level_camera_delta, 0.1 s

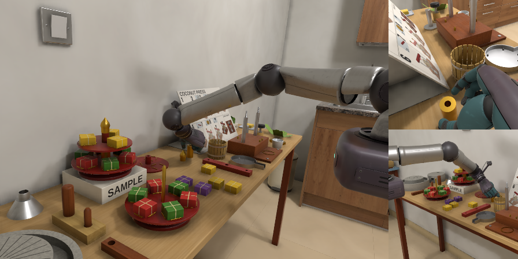R 10 345 1066, -18 77 62, 96 0 28, 28, tips 15 17 124, 15 77 125, 6 43 74, -10 40 66, -21 39 60. Base. Camera 395, 2 25 97, 100 -7 0

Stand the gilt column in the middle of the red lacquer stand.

R499509503500500500501t500500500i500501500m500500500r500500500l500500500 B500500500
